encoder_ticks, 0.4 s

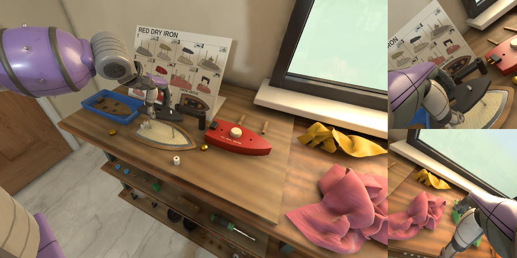R joints 99 60 -44 134 64 -100 60, 462 -202 218, 0 0 -100, 100 0 0, 96, tips 15 -12 123, 21 106 124, 4 106 125, -13 107 122. L joints 117 99 -87 124 63 -60 46, 440 424 130, 0 2 -100, -97 -23 -1, 52, tips 15 -12 124, 23 -79 126, 6 -79 126, -10 -43 56. Torso joints 331. Base. Head 41 43. Camera 175 54 456, 55 48 -68, 65 -76 0
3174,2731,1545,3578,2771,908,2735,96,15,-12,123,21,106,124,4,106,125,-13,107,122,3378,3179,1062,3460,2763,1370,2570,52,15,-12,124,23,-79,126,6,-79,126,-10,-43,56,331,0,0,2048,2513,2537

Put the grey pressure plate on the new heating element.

3174,2732,1545,3578,2772,908,2735,96,15,-12,123,21,106,124,4,106,125,-13,107,122,3318,3164,1006,3447,2670,1455,2634,37,17,-43,118,23,-64,123,5,-65,122,-10,-43,56,331,0,0,2048,2512,2538
